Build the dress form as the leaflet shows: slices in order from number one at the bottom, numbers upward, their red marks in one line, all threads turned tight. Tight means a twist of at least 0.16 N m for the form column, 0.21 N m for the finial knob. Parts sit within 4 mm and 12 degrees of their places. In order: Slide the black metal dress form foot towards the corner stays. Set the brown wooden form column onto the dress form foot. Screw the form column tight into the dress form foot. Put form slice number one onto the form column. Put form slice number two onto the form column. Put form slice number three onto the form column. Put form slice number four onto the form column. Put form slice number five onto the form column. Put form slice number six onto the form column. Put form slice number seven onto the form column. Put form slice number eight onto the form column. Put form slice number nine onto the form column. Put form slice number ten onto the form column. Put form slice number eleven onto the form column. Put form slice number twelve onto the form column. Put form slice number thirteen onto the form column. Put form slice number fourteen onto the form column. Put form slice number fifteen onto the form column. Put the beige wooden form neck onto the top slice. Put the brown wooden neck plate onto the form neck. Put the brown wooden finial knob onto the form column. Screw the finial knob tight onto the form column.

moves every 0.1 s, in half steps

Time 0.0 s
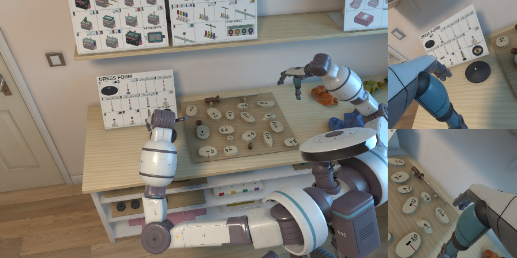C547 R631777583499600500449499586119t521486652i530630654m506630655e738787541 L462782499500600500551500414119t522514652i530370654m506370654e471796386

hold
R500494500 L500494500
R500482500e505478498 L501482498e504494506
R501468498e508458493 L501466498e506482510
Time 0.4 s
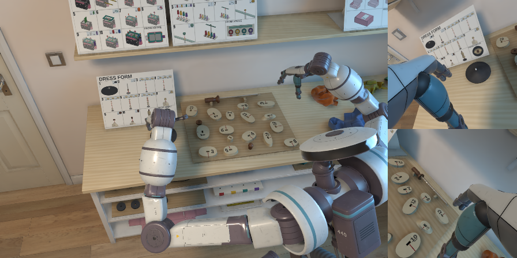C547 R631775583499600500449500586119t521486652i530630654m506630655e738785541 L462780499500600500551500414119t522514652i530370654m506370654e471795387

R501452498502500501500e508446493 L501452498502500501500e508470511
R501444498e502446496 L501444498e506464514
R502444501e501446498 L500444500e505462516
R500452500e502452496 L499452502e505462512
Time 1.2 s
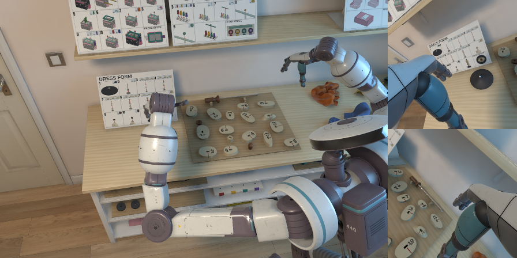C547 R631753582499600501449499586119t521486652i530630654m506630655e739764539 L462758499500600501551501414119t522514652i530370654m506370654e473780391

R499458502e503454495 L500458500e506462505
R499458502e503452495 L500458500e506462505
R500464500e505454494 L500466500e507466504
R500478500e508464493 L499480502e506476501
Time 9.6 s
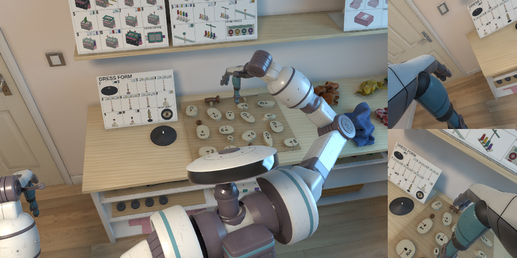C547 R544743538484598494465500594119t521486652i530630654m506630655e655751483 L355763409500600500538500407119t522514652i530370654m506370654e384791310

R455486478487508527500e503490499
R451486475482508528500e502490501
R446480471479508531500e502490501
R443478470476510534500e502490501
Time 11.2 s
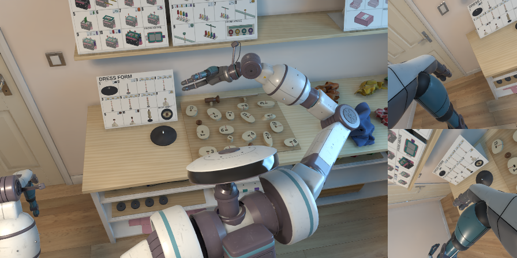C547 R498705509409494459470578555119t521486652i530630654m506630654e654738484 L355763409500600500538500407119t522514652i530370654m506370654e384791310

R475440485420516530500e503476497
R479440493417516527500e503482499
R484446499415514526500e501480498
R485450506413514526500e501480498
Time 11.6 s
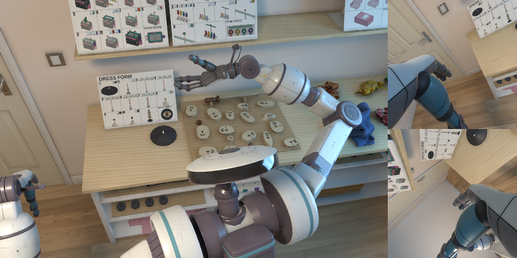C547 R494691509411458485457590506119t521486652i530630654m506630654e655733484 L355763409500600500538500407119t522514652i530370654m506370654e385791310

R490454511411512525500e506480496
R493460515410510523500e503480497
R497464520411508521500e503482497
R499474523411508521500e503484497
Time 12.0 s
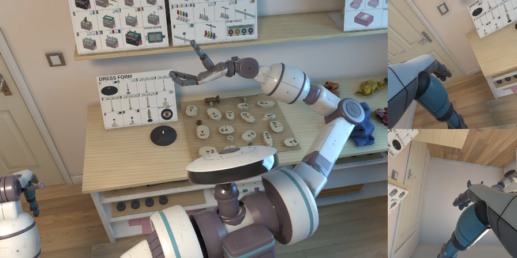C547 R492683513418447520444573460119t521486652i530630654m506630654e655729483 L355763409500600500538500407119t522514652i530370654m506370654e384791310

R500478525413508521500e503484497
R502484526413506521500e504484495 Le500502500
R504488527415504522500
R504492527417504521500
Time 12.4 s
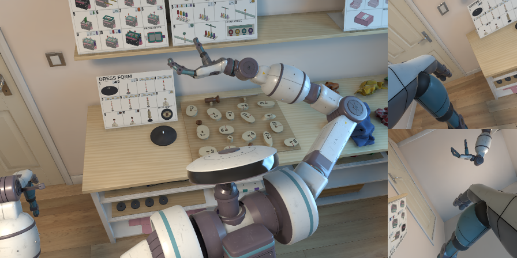C547 R493680521428462558433519429119t521486652i530630654m506630654e656725482 L355763409500600500538500407119t522514652i530370654m506370654e384791310

R506496527419504521500
R506500527421502522500
R508504528423502523500
R508506528427504522500
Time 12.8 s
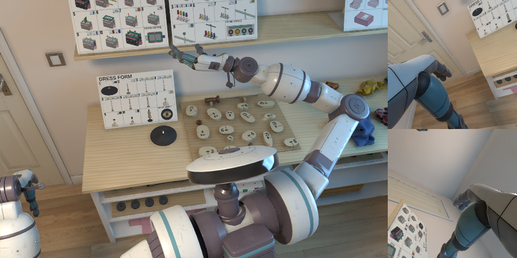C547 R495681528433491574432467434119t521486652i530630654m506630654e656722481 L355763409500600500538500407119t522514652i530370654m506370654e384791310

R508508526432504521500e504482493
R509508524434504520500e502482494
R510506520438504521500e502484494
R510510520442506521500e506488494
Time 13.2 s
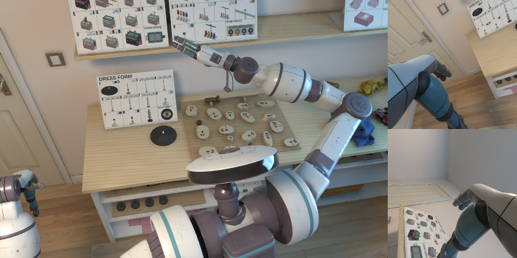C547 R496683532434514574438434457119t521486652i530630654m506630654e657718480 L355763409500600500538500407119t522514652i530370654m506370654e385791310

R510512520449506521500e506490494
R508512520451506519500
R509510518456506519500
R509510516461506516500e501490496
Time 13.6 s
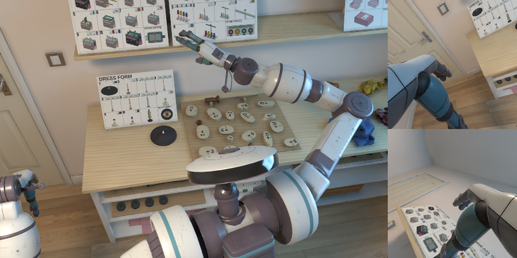C547 R499687537434532567449414491119t521486652i530630654m506630654e658717479 L355763409500600500538500407119t522514652i530370654m506370654e384791310

R508510513466506514500e504488495
R507506511470506513500e503492497
R507508511475504511500e501496498
R506506508480504510500e501496498
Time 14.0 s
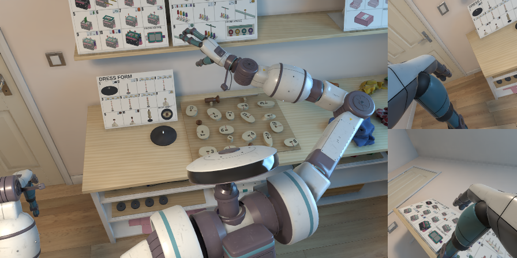C547 R500689539432539562456411509119t521486652i530630654m506630654e658715479 L355763409500600500538500407119t522514652i530370654m506370654e384791310

R504506506485504508500e503494497
R503504505490502505500
R501500503493502502500
R502502501
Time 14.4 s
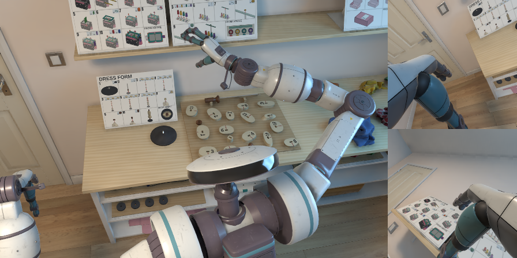C547 R501690540432542560460410518119t521486652i530630654m506630654e658714478 L355763409500600500538500407119t522514652i530370654m506370654e384791310

R500500500500500500500
hold
R500500500
R500502500
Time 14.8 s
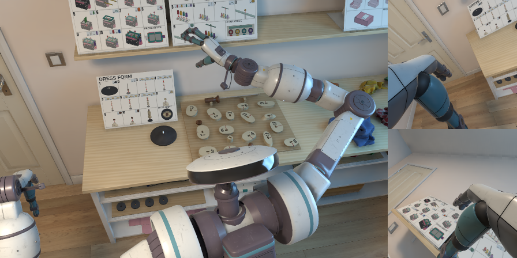C547 R501690540432542560460410518119t521486652i530630654m506630654e658714478 L355763409500600500538500407119t522514652i530370654m506370654e384791310

R491528503495508496500
R478562509491516490500
R466592514485526487500e459484528
R462610519479534482500
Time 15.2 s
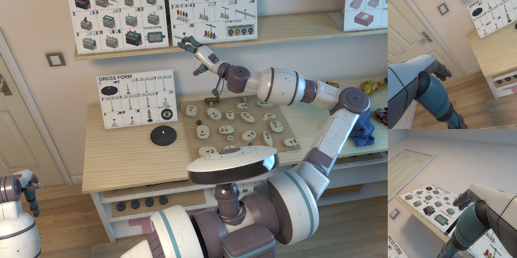C547 R497704542443551564458415531119t521486652i530630654m506630654e654713482 L355763409500600500538500407119t522514652i530370654m506370654e384791310

R458612518474542478500
R456614517470546477500e395462553
R456614517465550480500e376460555
R458614519460554480500e359462554
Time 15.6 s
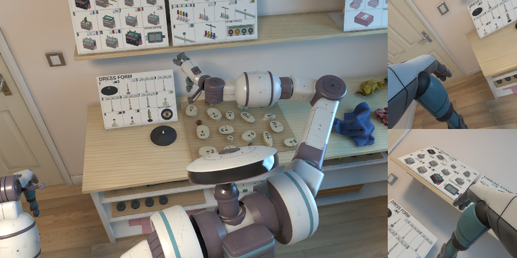C547 R489729546473573563462432563119t521486652i530630654m506630654e634707492 L355763409500600500538500407119t522514652i530370654m506370654e384791310

R456614523457556483500e350474551
R458614526455556485500e346492545
R459616526453558490500e352512539
R461614527453558495500e361526531
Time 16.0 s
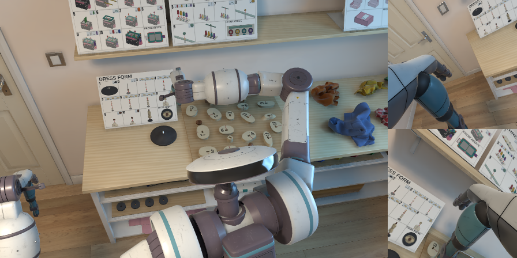C547 R482754551500592540490461591119t521486652i530630654m506630654e604706502 L355763409500600500538500407119t522514652i530370654m506370654e384791310

R462616525453556501500e373542525
R464616526454554506500e390558520
R467618529457552509500e404572516 Le502502501
R469620530460550512500e418578511
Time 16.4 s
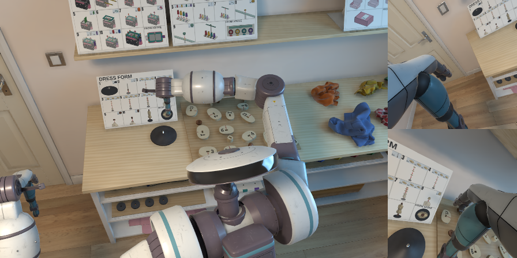C547 R476776554505599509523490597119t521486652i530630654m506630654e581718506 L355763409500600500538500407119t522514652i530370654m506370654e384791310

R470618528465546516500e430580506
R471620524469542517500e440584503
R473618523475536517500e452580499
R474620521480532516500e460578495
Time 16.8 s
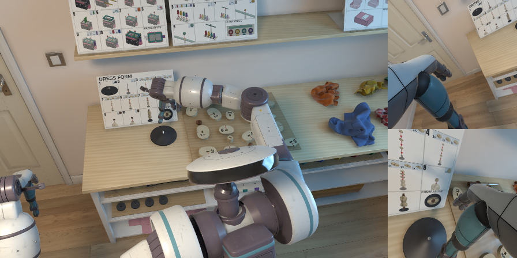C547 R468805559491598483554519582119t521486652i530630654m506630654e568735507 L355763409500600500538500407119t522514652i530370654m506370654e384791310

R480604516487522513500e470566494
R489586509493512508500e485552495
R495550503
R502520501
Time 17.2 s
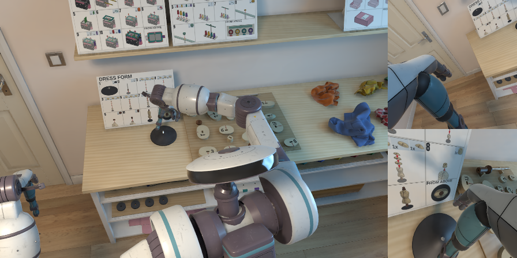C547 R465819561485596479559526576119t521486652i530630654m506630654e563746506 L355763409500600500538500407119t522514652i530370654m506370654e384791310

hold
hold
hold
R484524499500494500500
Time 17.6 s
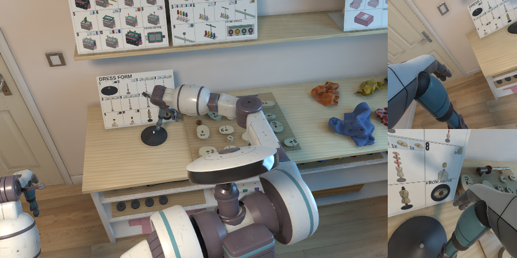C547 R466820561484597479559526577119t521486652i530630654m506630654e564746506 L355763409500600500538500407119t522514652i530370654m506370654e385791310

R470546494500488500500
R467552487500486500500
R470538483502490501500
R476522477502494501500
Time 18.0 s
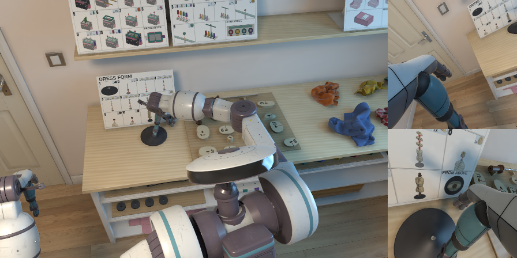C547 R459829559486597478552526581119t521486652i530630654m506630654e559752505 L355763409500600500538500407119t522514652i530370654m506370654e384791310

R478506471e488498498
R472502457e486496497
R463502446e482500496
R460502438e479504495
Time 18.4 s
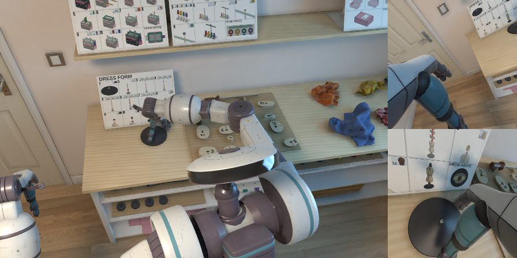C547 R453829549487597479552525582119t521486652i530636651m506631654e556751504 L355763409500600500538500407119t522514652i530370654m506370654e384791310

R460502438e475506494
R456502430i500490504m500497501e473504493
R453508427i500491503m501490502e472508490
R450510424i500489504m503482504e470510490
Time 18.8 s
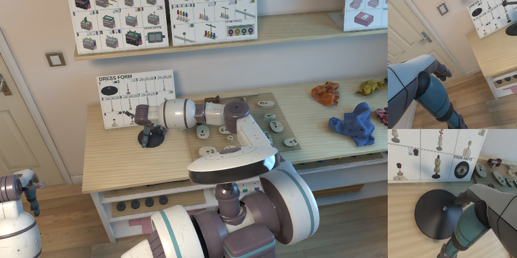C547 R446828537488597482553522582119t521486652i530635651m503641652e551751503 L356762409500600500538500407119t522514652i530370654m506370654e384791311

R453510432i500488504m503481504
R469510454i500488504m504481503
Ri499488504m504481503
Ri499489504m504483502
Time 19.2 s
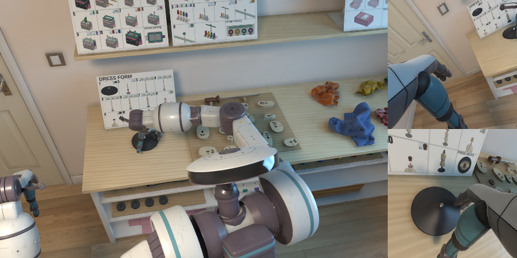C547 R442828530488598482553522582119t521486652i531631653m504633654e546752501 L356763409500600500538500407119t522514652i530370654m506370654e385791310

Ri499490503m504484502
Rm505485501
R490512492i498494502
Ri498496501
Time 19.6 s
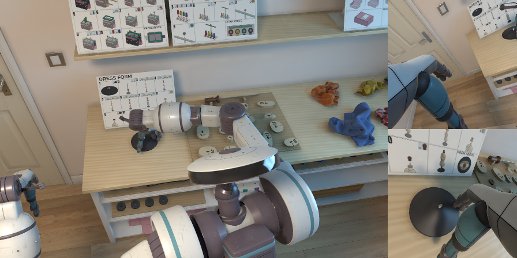C547 R442828530488598482553522582119t521486652i531625655m504627655e546752501 L356763409500600500538500407119t522514652i530370654m506370654e385791310

Ri498497501m506490501
Ri498497501
Ri498498501m506491501
Rm506492501
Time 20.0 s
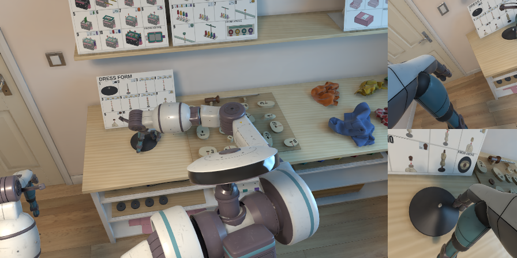C547 R441828530488598482553522582119t522486652i531626655m504627655e546752501 L356763409500600500538500407119t522514652i530370654m506370654e385791310

Ri498500500m507493501
Ri497500500m507494500
Ri497500500
Ri498501500m506495500
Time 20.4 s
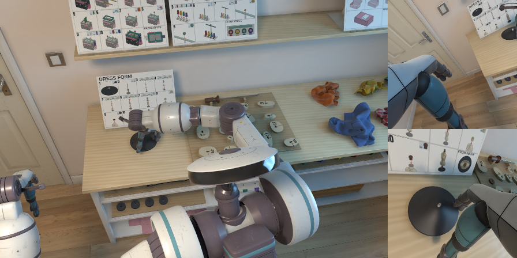C547 R441828530488597481553522582119t522486652i529627654m507626655e546752501 L356763409500600500538500407119t522514652i530370654m506370654e385791310

Rm505496501
Ri498502499m505497501
Rm504498501
Ri499503499
Ri500504499m503499501
Ri500504499m503499501
Ri500504499m503500501
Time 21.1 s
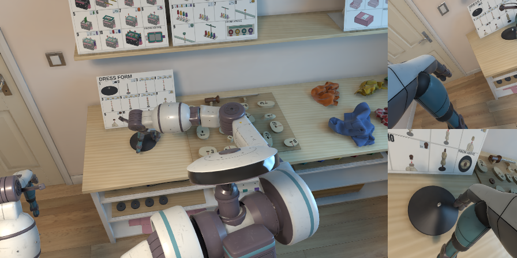C547 R441828529488597481553523582119t522486652i529629654m507628655e546752501 L356763409500600500538500407119t522514652i530370654m506370654e385791310

Rm502500500
Ri501503499
R500496506t500507502i501498501m500497500
R504464512t500511501i501494501m499494500
R518436527t500513501i501490501m499491500e527464513
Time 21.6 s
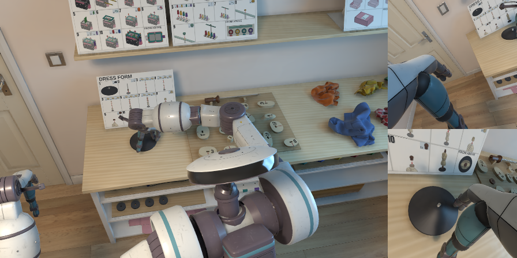C547 R441827529487597480552524582118t522490653i529629654m507628655e547751502 L355763409500600500538500407119t522514652i530370654m506370654e385791310

R543426542t500511500i501490500m499490500e547456518
R567442557499496502500t500510500i500490500m499490500e563466521
R584468570502490501500t500510500i500490500m499489500e580478520
R596490579503486499500t500511500i500490500m500489500e591488518
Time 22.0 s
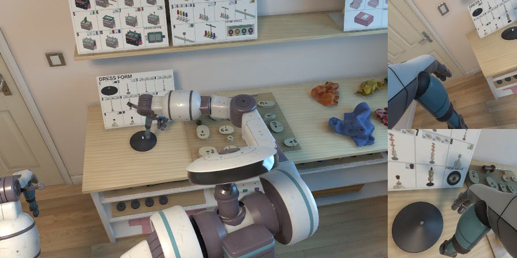C547 R453814541487597479549524584086t522506653i530613655m506613655e559743505 L355763409500600500538500407119t522514652i530370654m506370654e385791310

R597496581504484499500t500511500i500490500m500489500e590490515
R597494581504484499500t500510500i500490500m500489500e589488511
R598494579507482498500t500509500i500489500m500489500e589490507
R598492579509480499500t500508500i500489500m500489500e590492503
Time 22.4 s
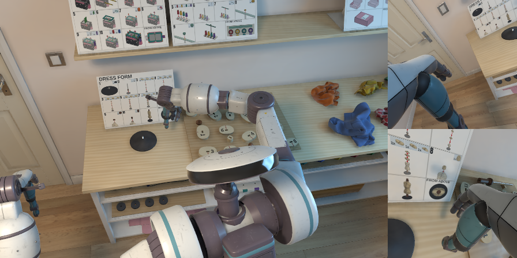C547 R474813558491598482539521590060t522519653i530600655m506599655e578741508 L355763409500600500538500407119t522514652i530370654m506370654e384791310

R598494577508478501500t500508500i500489500m500489500e589492500
R598494579508478501500t500508500i500495500m500494500e592494495
R598494579510478501500t500502500i500495500m500495500e587496493
R598494579510476501500t500503500i500496500e584498490
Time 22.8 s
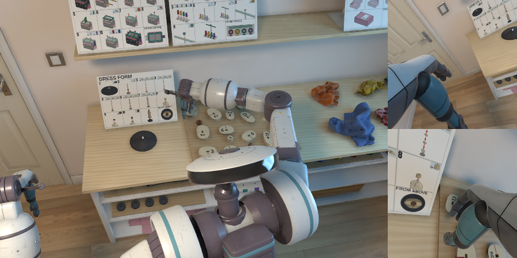C547 R495812575493599486523515596042t522527654i530590655m506589655e597740507 L355763409500600500538500407119t522514652i530370654m506370654e384791310

R598492579509476503500t500502499i500497499m500498499e582496488
R600496578508478503500t500509498i500494499m500496499
R600496578509478503500t500501500i500499500m500499500
R598494579509478503500t500503500i500498500m500499500e565506482
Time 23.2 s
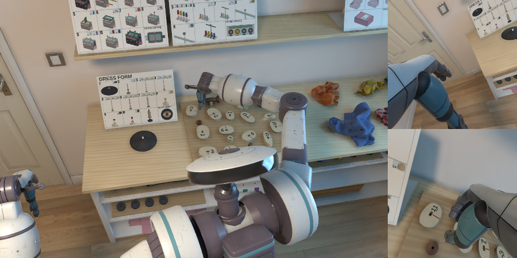C547 R513810590494599491508510599032t522532652i530584654m506585654e612740504 L355763409500600500538500407119t522514652i530370654m506370654e384791310

R598494579509480503500t499497501i500502501m500501501e554502484
R598494579508480503500m500501500e545504486
R600498578507482504500t500498500e537510489
R600498580507484504500t500499500e528512491
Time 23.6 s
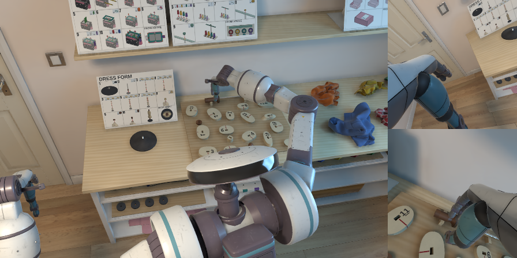C547 R536809609493600496491504600036t521530653i530586655m506586654e622741501 L355763409500600500538500407119t522514652i530370654m506370654e385791310

R597502577505486504500e518514491
R581518565506490502500e506520496
R551544543504494501500e496526499
R523552520
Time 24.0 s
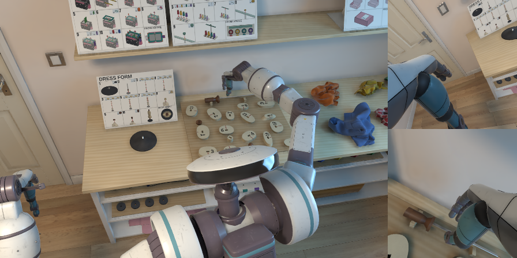C547 R553812622492600498483500598036t521530653i530586655m506586654e623745501 L355763409500600500538500407119t522514652i530370654m506370654e385791310

R506532506
R500508500502500501500
hold
hold
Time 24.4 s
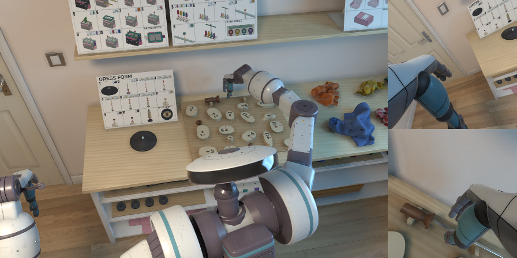C547 R554817623492600499482500598036t521530653i530586655m506586654e623747501 L355763409500600500538500407119t522514652i530370654m506370654e384791310

hold
R499500502
R497500501
R497500501
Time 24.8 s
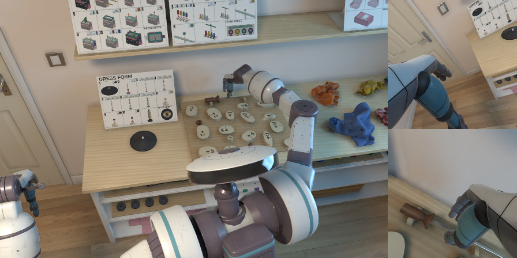C547 R553817623491600499482500598036t521530653i530586655m506586654e623747501 L355763409500600500538500407119t522514652i530370654m506370654e384791310

hold
hold
R499522502t500502500i500497500m500499500
R499542502500498500500t500505500i500494500m500495500
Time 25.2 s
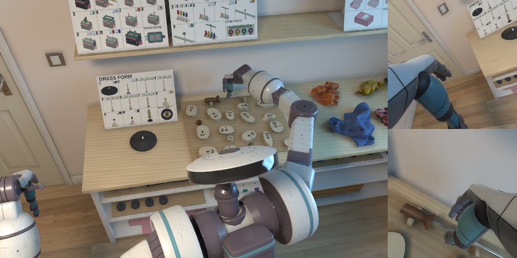C547 R553818623491600499482500598036t521530653i530586655m506586654e622748501 L355763409500600500538500407119t522514652i530370654m506370654e384791310

R499550502t500505500i500493500
R499540502t500504500i500493500m500495500
R500524500t500504500i500493499m500495500
Rt500504500i500493499m500495500
